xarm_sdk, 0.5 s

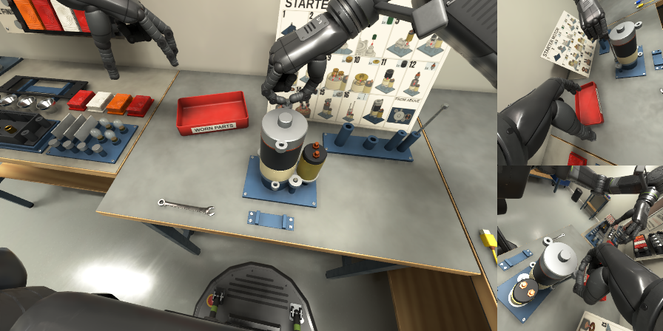R 441 7 1019, -3 10 -99, -31 94 11, 1, tips 17 34 106, 19 56 108, 6 44 71, -10 40 63, -21 39 57. L 458 277 1064, 0 -1 -100, -57 82 -1, 94, tips 15 8 124, 24 -101 125, 6 -102 125, -10 -41 66, -21 -39 59. Base. Camera 141 15 1266, 53 12 -84, 17 -98 -2
right.set_servo_cartesian([441.0, 6.8, 1019.0, 173.8, 0.0, -161.7])
right.set_gripper_position(5)
right.move_thumb(16.5, 34.3, 105.6)
right.move_index(18.5, 56.1, 107.7)
right.move_middle(6.2, 43.6, 71.3)
right.move_ring(-9.8, 40.0, 63.0)
right.move_little(-21.3, 39.3, 57.0)
left.set_servo_cartesian([458.3, 276.6, 1064.3, -179.5, -0.1, -145.3])
left.set_gripper_position(835)
left.move_thumb(14.9, 7.8, 124.2)
left.move_index(24.0, -101.4, 125.4)
left.move_middle(6.1, -101.6, 125.1)
left.move_ring(-9.6, -40.7, 66.1)
left.move_little(-20.9, -39.5, 59.4)
base.move(0.0, 0.0, 0.0)

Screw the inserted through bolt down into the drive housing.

right.set_servo_cartesian([441.4, 4.5, 1019.4, 173.0, 0.1, -216.1])
right.set_gripper_position(1)
right.move_thumb(18.7, 42.1, 101.7)
right.move_index(20.6, 46.0, 102.7)
right.move_middle(6.3, 43.7, 66.3)
right.move_ring(-9.8, 40.0, 58.3)
right.move_little(-20.9, 40.0, 53.6)
left.set_servo_cartesian([457.7, 277.4, 1064.3, -179.6, -0.1, -145.3])
left.move_thumb(14.9, 7.7, 124.3)
left.move_index(23.9, -100.9, 125.3)
left.move_middle(6.1, -101.8, 125.1)
left.move_ring(-9.6, -40.8, 66.2)
left.move_little(-20.7, -39.5, 59.4)
base.move(0.0, -0.1, 0.0)
